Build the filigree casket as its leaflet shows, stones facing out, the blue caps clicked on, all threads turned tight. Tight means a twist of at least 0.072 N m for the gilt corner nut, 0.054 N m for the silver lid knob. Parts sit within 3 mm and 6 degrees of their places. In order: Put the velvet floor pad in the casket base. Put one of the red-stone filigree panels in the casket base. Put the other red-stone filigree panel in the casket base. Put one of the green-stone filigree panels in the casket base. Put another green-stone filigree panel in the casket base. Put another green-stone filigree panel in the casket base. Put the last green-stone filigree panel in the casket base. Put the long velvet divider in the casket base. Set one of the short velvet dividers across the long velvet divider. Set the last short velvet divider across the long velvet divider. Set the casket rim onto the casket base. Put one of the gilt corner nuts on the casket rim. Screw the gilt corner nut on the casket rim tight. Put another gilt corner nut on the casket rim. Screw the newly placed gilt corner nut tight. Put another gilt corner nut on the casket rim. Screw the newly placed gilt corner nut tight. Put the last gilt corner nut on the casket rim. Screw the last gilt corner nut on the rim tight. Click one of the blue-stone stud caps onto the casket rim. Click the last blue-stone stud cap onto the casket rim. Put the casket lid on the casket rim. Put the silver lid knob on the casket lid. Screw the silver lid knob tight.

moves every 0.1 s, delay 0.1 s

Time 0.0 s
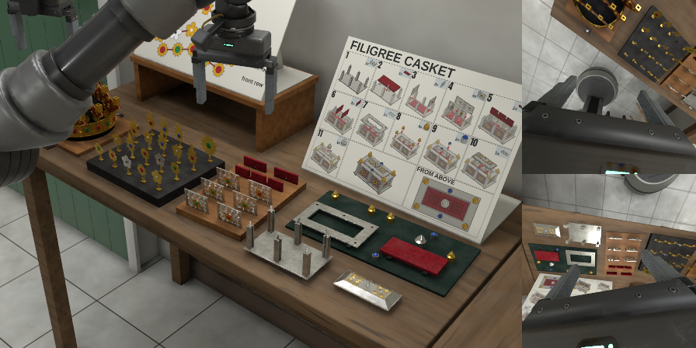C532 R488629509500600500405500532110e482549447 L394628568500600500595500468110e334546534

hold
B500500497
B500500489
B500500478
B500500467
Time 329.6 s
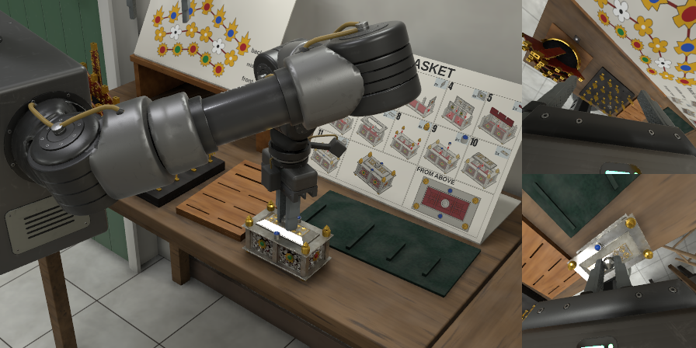C532 R510679496500600500528500404019e533584445 L442629618500600500598500480110e381545599

R500500500500555500500e501500499
R500500500500554500500
R500500500500554500500
R499500500500554500500
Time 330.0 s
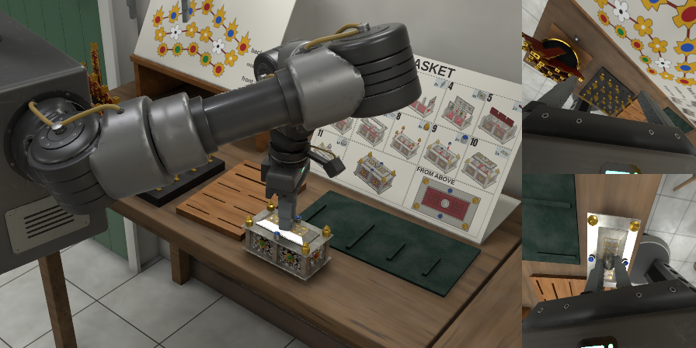C532 R510679496500600500450500413019e533585445 L442629618500600500598500480110e381545600

R499500500500555500500e500501501
R500500499500555500500
R500500500500479500500
hold
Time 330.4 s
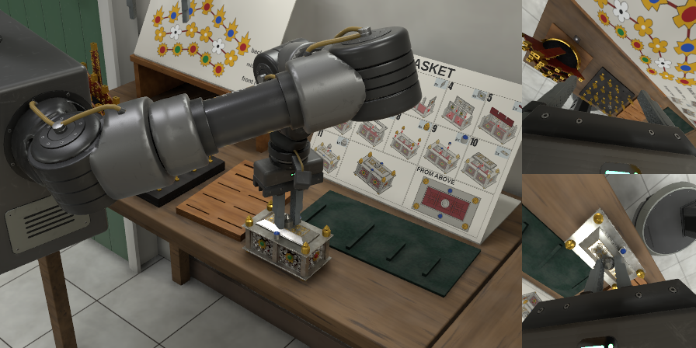C532 R510679496500600500424500435019e533586445 L442629618500600500598500480110e381545600

hold
hold
hold
R500500500500522500500
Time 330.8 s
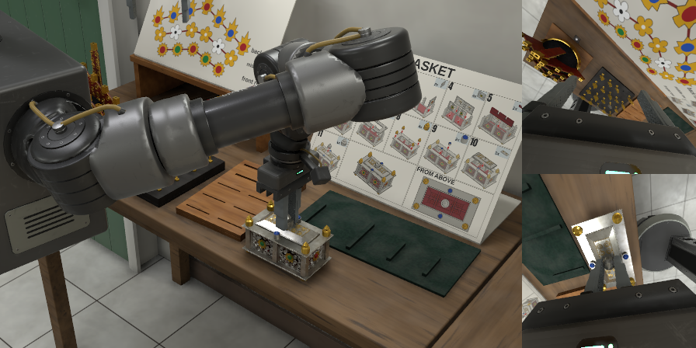C532 R510679496500600500430500428019e533586445 L442629618500600500598500480110e381545600

R500500500500544500500
R500500500500553500500e501502499
R500500499500553500500
R500500499500553500500
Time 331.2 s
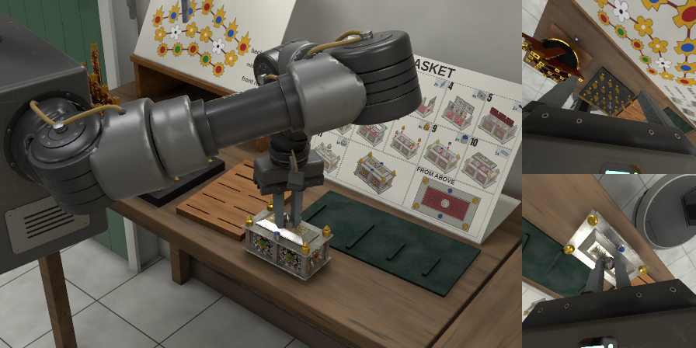C532 R510679496500600500400500497019e534587445 L442629618500600500598500480110e381545600

R500500500500551500510e501501499
R500500500500532500508
R500500500500512500500
hold
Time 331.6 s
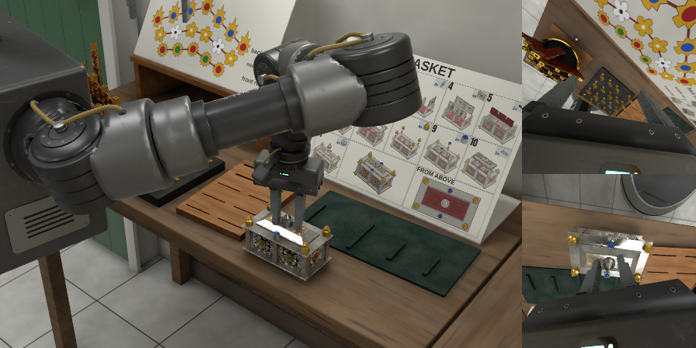C532 R510679496500600500406500535030e534587445 L442629618500600500598500480110e381545600

hold
hold
hold
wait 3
R500494500
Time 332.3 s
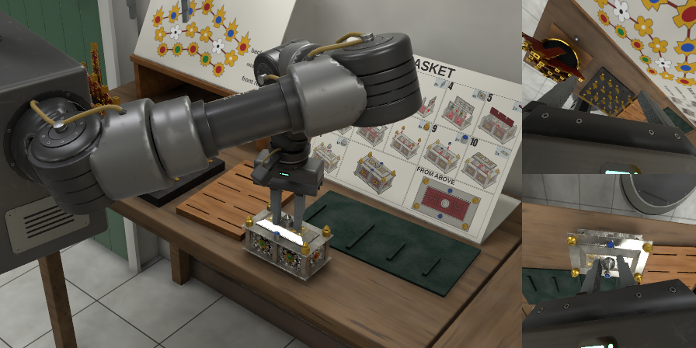C532 R510679496500600500406500535028e534587445 L442629618500600500598500480110e381545600

R499487500
R499479499e494478496
R498474498e491470494
R495470494e491471490
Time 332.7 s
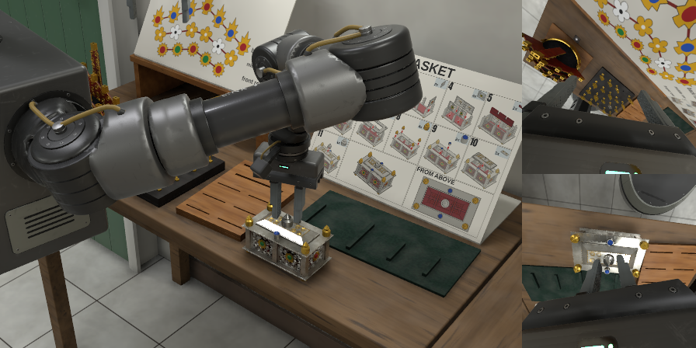C532 R510673496500600500406500535028e532579443 L443629618500600500598500480110e381545599

R491470489e493477485
R488471484e493479482
R487474482
R489480486
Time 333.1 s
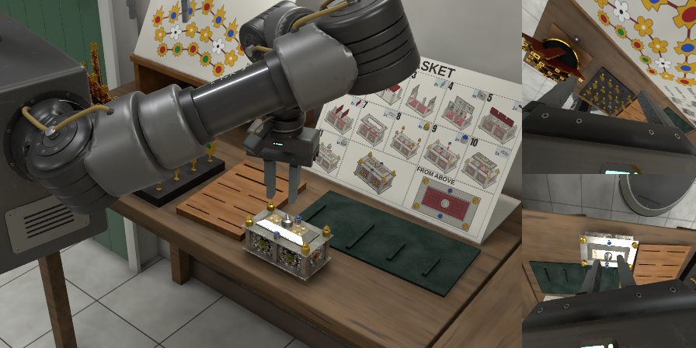C532 R505659489500600500406500535028e528570436 L442629618500600500598500480110e381545600

R493487490
R497494495
hold
hold
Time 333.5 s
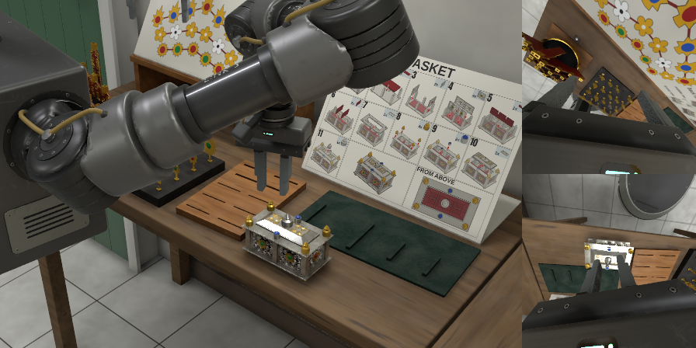C532 R504655487500600500406500535028e527568433 L442629618500600500598500480110e381545600

hold
hold
hold
hold
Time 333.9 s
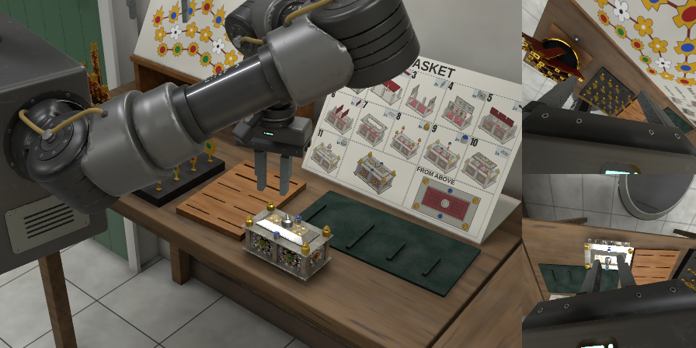C532 R504656487500600500406500535028e527568433 L442629618500600500598500480110e381545600

hold
hold
hold
hold
